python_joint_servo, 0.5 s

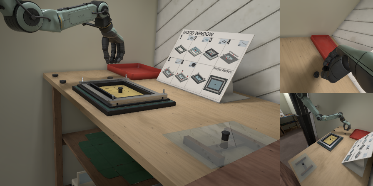R joints -24 31 73 4 -68 -8, 709 312 101, 0 -1 -100, 86 51 -1, 21, tips 20 35 148, 28 74 150, 5 76 150, -16 70 145. Torso joints 716. Base. Camera 216 -880 283, 47 84 -26, 88 -48 5
arm.servo_j([-0.413, 0.546, 1.277, 0.078, -1.189, -0.133])
arm.gripper.move(0.021)
arm.move_thumb(0.020, 0.035, 0.148)
arm.move_index(0.028, 0.074, 0.150)
arm.move_middle(0.005, 0.076, 0.150)
arm.move_ring(-0.016, 0.070, 0.145)
torso.move(0.716)
base.move(0.000, 0.000, 0.000)

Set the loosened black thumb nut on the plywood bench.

arm.servo_j([-0.624, 0.685, 0.994, -0.186, -1.055, 0.310])
arm.gripper.move(0.006)
arm.move_thumb(0.021, 0.043, 0.147)
arm.move_index(0.027, 0.070, 0.149)
arm.move_middle(0.005, 0.073, 0.149)
arm.move_ring(-0.016, 0.071, 0.145)
